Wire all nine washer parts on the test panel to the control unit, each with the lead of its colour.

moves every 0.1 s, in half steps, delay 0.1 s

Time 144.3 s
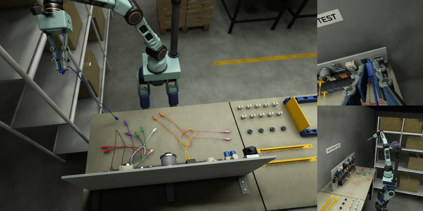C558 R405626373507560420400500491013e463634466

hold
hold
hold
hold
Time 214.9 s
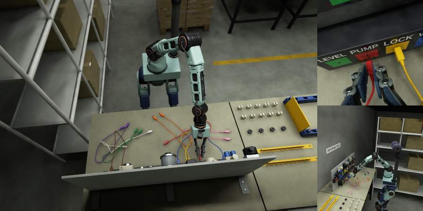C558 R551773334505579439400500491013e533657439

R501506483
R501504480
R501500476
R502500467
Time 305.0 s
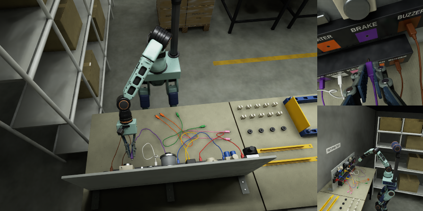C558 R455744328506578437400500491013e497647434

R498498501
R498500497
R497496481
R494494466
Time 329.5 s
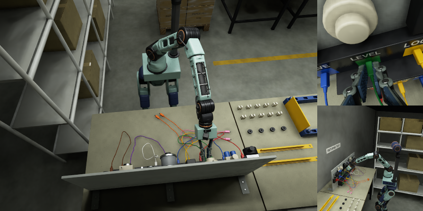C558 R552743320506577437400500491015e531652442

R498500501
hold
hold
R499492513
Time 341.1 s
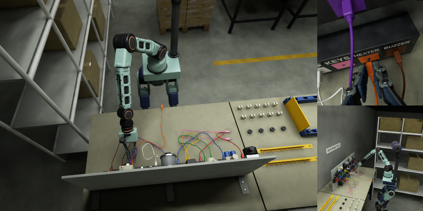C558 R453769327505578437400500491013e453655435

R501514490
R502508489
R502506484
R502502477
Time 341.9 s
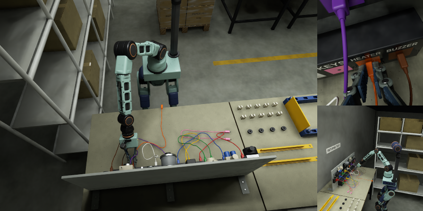C558 R453774321506578438400501491013e454661429

hold
hold
R501500487
R499500503
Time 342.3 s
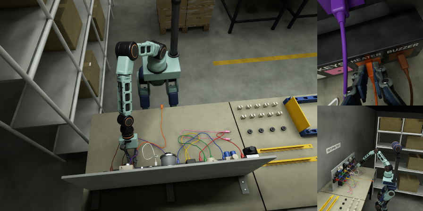C558 R453774321506579439400501491013e456661428

R499498506
hold
hold
R499498503500500500521
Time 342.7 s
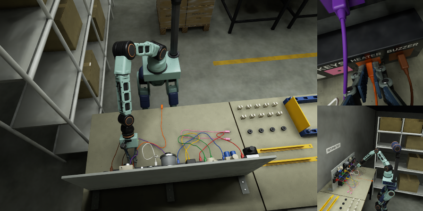C558 R453774321506577437400500491013e452661430

hold
hold
hold
hold
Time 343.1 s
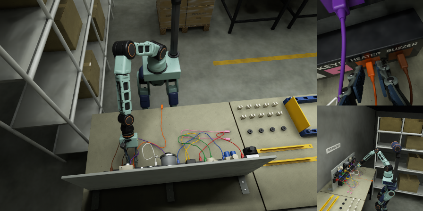C558 R453774322506577437400500491032e452660430

hold
R499488510
R497468528
R495444547
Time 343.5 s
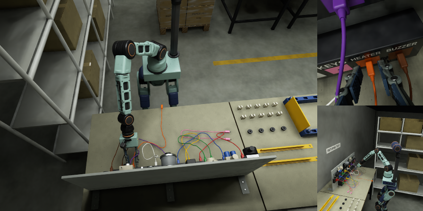C558 R453773322506577437400500491034e452659431

R494424564
R496414573506496501500e537426574
R496412577516492502500
R506424578526488502500
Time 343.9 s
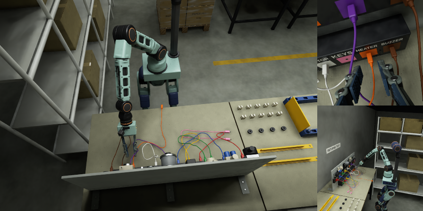C558 R451758336506578438400500490034e456646445

R515442584534482504500
R530466588539476508500
R543488594541472511500
R554506599539462512500
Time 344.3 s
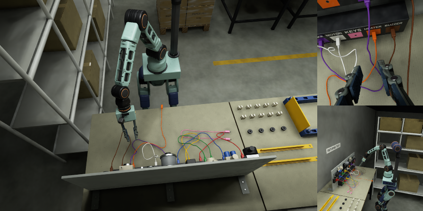C558 R455745354510590457403500477034e470636455

R559516600532450512500
R559520593524440511500
R556518580514436507500
R549516570507434503500
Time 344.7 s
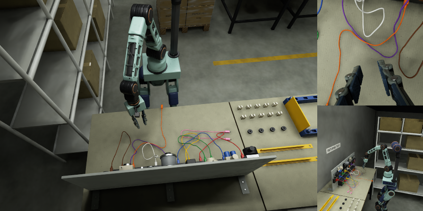C558 R467747375511598483417499445034e476632460

R541514562499434498500
R537512555497434492500
R533510550497434488500
R530510545496434486500
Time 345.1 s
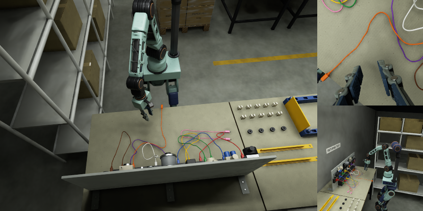C558 R477750389518598490454500411034e477630466

R529510543497434485500
R529510541500434486500
R527510537502434484500
R524512537503436483500
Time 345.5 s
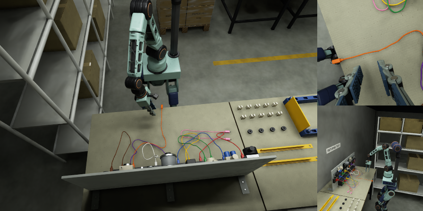C558 R484752399531595501502500400034e474631466

R522514536505436482500
R520514534506436484500
R522516533508436487500
R522518533511436488500
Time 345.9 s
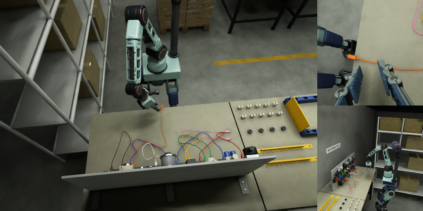C558 R489755407537590521550500413034e468635458

R519520533512436489500
R517524529512436489500
R516528528513436491500
R513534523516436494500
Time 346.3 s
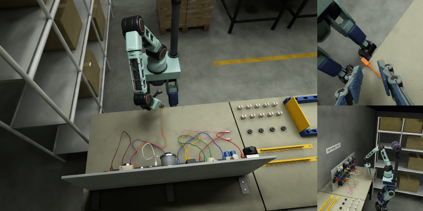C558 R493760414528584546585500447034e465642446

R509540518515436497500
R505544511511446498500
R501546504506464498500
R498536501504482499500
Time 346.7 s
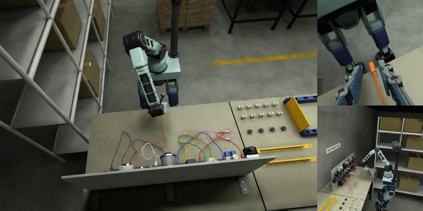C558 R495768418505578563600500492034e467652431

R500518500
R500504500498498501500
hold
hold
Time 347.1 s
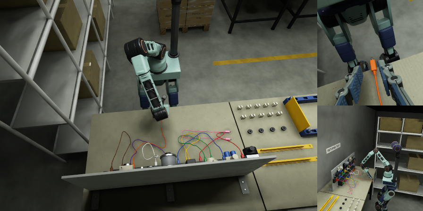C558 R495773418500576565600500500034e468656427

R501490487500508500500
R501480476500516500500
R499484474500516500500
R499496481500510500500
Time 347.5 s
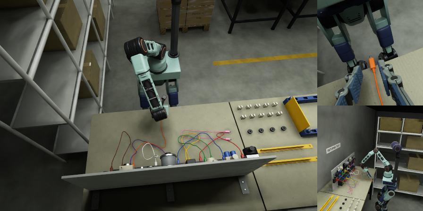C558 R495771415503577564600500495034e467656427

R499510488500506500500
R501520494
R501516497
hold
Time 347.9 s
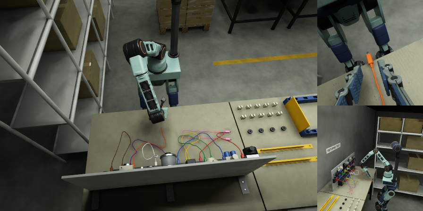C558 R495772412507577564599500489034e466658426

hold
hold
R501510519500496500500
R501522538500494500500
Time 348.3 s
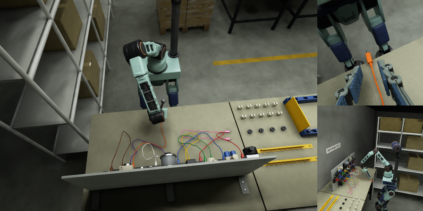C558 R495773412506577564599500490034e466658426

R503528544500494500500
R503528537500494500500
R502528528500494500500
R501528519500496500500
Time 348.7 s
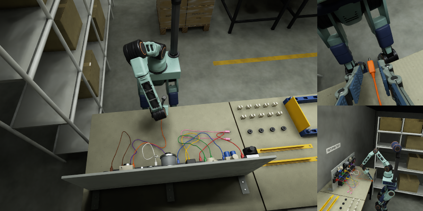C558 R496779421503576564600500495034e466658426

R502528511
R501524504500498500500
R500514500
hold
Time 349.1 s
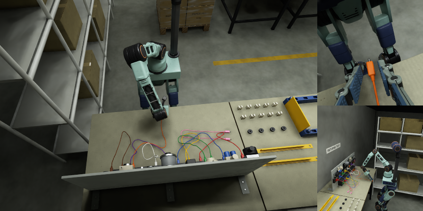C558 R496785423502576565600500497034e466661423

hold
R500500500500500500466
hold
hold
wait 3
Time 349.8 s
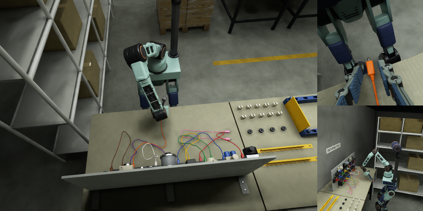C558 R496785423502576565600500497033e466661423

hold
hold
hold
hold
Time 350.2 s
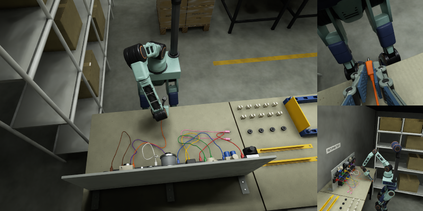C558 R496785423502576565600500497013e466661423

hold
hold
R500474500500502500500
R500446500497508499500
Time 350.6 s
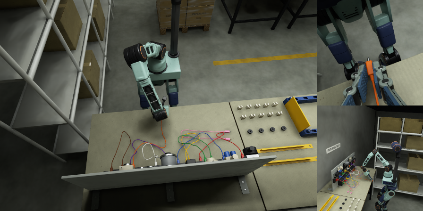C558 R496785423502576565600500497013e466661423

R501426502493528500500
R502416499491550501500
R502416499489562502500
R502424499491564504500
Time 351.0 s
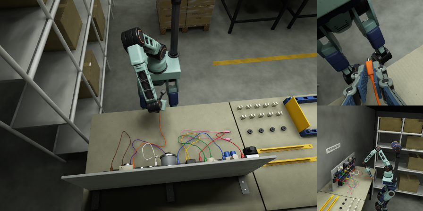C558 R496768423517581557596500471013e464649436

R501430494493564504500
R501432490493562504500
R499436484493562507500
R497440478494564509500
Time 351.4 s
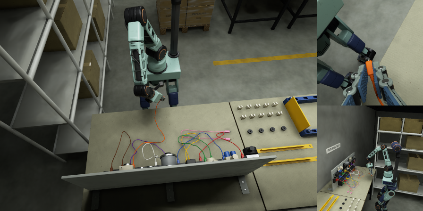C558 R496752421537585537570500429013e468635458

R494446470496562508500
R492452462497562507500
R489460452499562506500
R488468446499562506500
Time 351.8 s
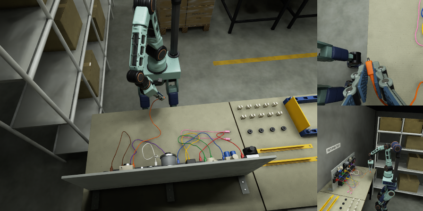C558 R495741414544589514529500404013e479628474

R486478440499564506500
R486486435499564506500
R483496432499564503500
R483502427500564500500
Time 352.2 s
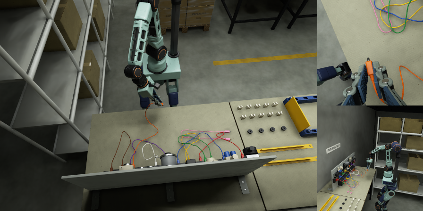C558 R492736400541591492481500402013e483627478

R482506426499562498500
R482510423496564498500
R481512417494564494500
R479512411493562493500
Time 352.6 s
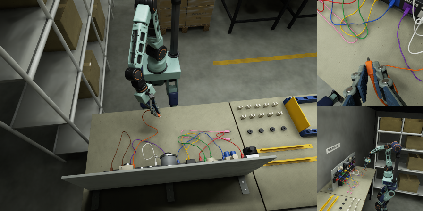C558 R488738384534590472437500423013e481628476

R476512403490562492500
R475514394486562493500
R476514388481560493500
R477512383479554494500
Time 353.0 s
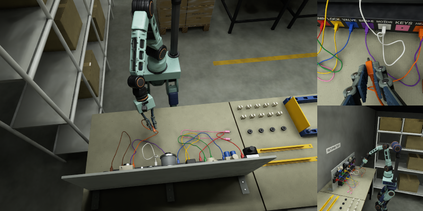C558 R482741362522585452409501459013e477630467

R483512384481546496500
R488510388484536498500
R497506408490520499500
R502502434
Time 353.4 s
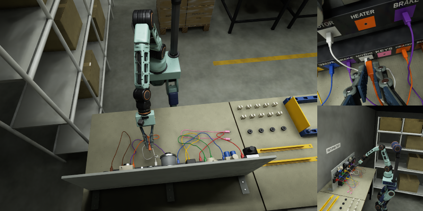C558 R479743337507578438401501490013e477635453

R503500465
R502500489498500501500
hold
hold
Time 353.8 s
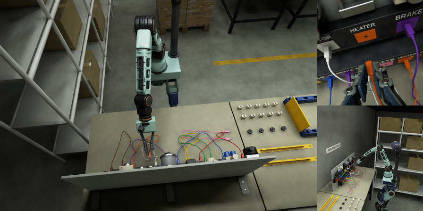C558 R479744330506577436400500491013e480638446

hold
R499496481
R497492463
R497496456
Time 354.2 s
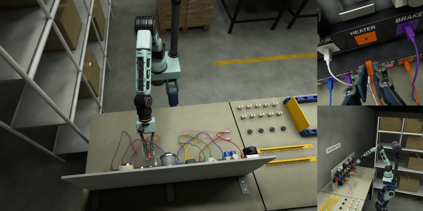C558 R479743328506577436400500491013e480639445

R498498458
R499500462
R502504467
R502506474
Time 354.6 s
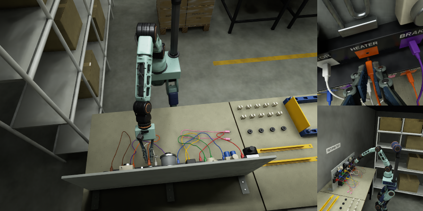C558 R478743319506577437400500491013e481643439

R502506482
R503504479
R504502473
R504502466
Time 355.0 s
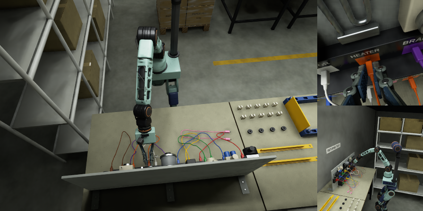C558 R478743315506577437400500491013e482646435

R504502463
R504500463
hold
hold
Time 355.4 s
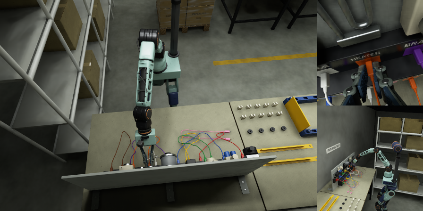C558 R479743314506579439400500491013e484648432

R503500486
R501500504
R500500507
hold
